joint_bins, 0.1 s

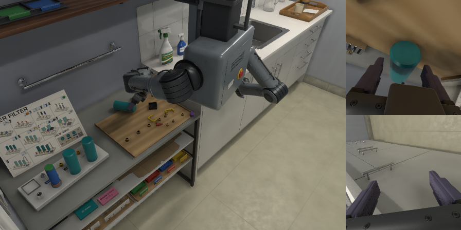R joints -55 -3 29 118 34 -48 -47, 18 -593 66, -4 -71 -70, -2 70 -71, 94. L joints 66 -12 -106 49 -59 -46 -13, 565 -57 64, 54 19 -82, -32 95 1, 74. Torso joints 507. Base. Camera -387 925 1118, 41 -64 -65, -84 -54 0

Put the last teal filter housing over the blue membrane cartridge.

128 128 128 128 128 128 128 255 126 127 126 123 133 130 125 201 128 128 128 128
